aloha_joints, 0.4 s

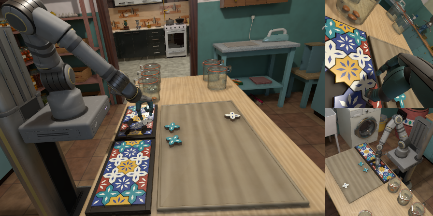R joints 83 29 66 139 31 14 -96, 384 -2 834, 0 1 -100, 73 68 1, 23, tips 13 14 105, 13 63 106, 5 37 62. Torso joints 507. Base. Camera 491 -727 1223, -4 90 -44, 100 1 -8
[1.441, 0.507, 1.157, 2.421, 0.550, 0.250, -1.672, 0.29, 0.013, 0.014, 0.105, 0.013, 0.063, 0.106, 0.005, 0.037, 0.062, 0.507, 0.000, 0.000, 0.000]

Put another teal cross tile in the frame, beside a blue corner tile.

[1.152, 0.528, 0.898, 2.142, 0.474, 0.347, -1.483, 0.29, 0.013, 0.014, 0.105, 0.013, 0.063, 0.106, 0.005, 0.037, 0.062, 0.507, 0.000, 0.000, 0.000]
